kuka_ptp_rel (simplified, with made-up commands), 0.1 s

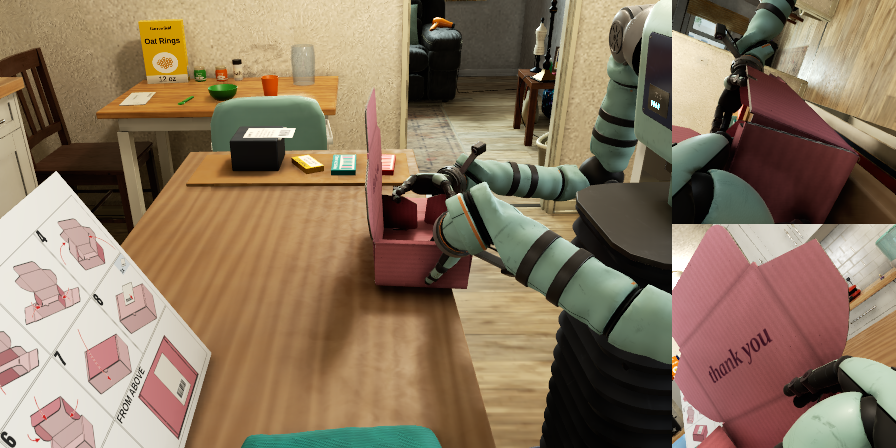R joints 2 12 -6 105 108 -48 18, 436 -89 936, 6 100 -1, 99 -6 12, 81, tips 12 -6 103, 18 89 104, 3 90 105. L joints 30 39 -28 108 95 -74 -42, 451 102 891, 36 -19 -91, 12 98 -15, 11, tips 13 -28 103, 17 -51 104, 4 -52 104. Torso joints 271. Base. Camera 565 925 1363, 3 -90 -42, -100 -2 -2

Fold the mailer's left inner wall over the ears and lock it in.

L: GRIP(0.1)
L: SET_thumb({thumb_x 0.0, thumb_y -2.2, thumb_z -1.6})
